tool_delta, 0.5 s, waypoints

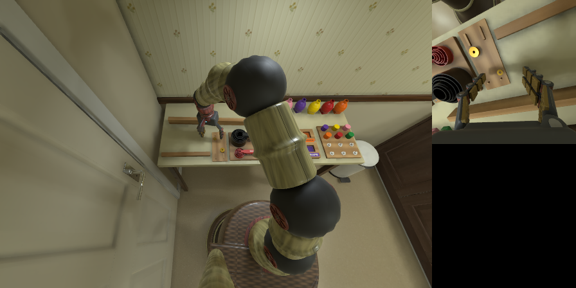R -20 818 482, 11 99 -4, -95 12 29, 91. Camera 866, 0 89 46, 100 0 0

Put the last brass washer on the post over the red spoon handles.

R501491501509495464439
